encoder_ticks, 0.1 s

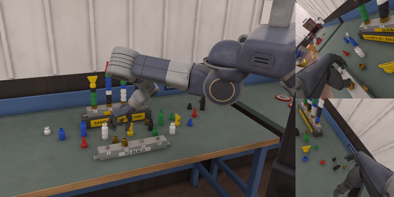R joints 94 59 -64 111 65 -86 2, 407 -417 1106, 0 0 -100, 100 0 0, 96, tips 15 -12 123, 24 105 124, 6 106 125, -10 40 66, -21 39 60. L joints 22 92 -124 86 54 -72 119, 554 178 960, 2 5 -100, -78 -63 -5, 38, tips 15 -20 125, 24 -73 125, 6 -73 126, -10 -40 66, -21 -40 59. Torso joints 685. Base. Camera -221 866 1555, 61 -68 -40, -74 -67 2
3116,2724,1325,3310,2785,1072,2074,96,15,-12,123,24,105,124,6,106,125,-10,40,66,-21,39,60,2298,3100,638,3032,2665,1226,3405,38,15,-20,125,24,-73,125,6,-73,126,-10,-40,66,-21,-40,59,685,0,0,2048

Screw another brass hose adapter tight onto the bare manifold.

3117,2724,1326,3311,2785,1072,2074,96,15,-12,123,24,106,124,5,106,125,-10,40,66,-21,39,60,2188,3058,674,2839,2766,1106,3441,38,15,-20,124,24,-73,125,6,-73,126,-10,-40,65,-21,-40,59,686,0,0,2048
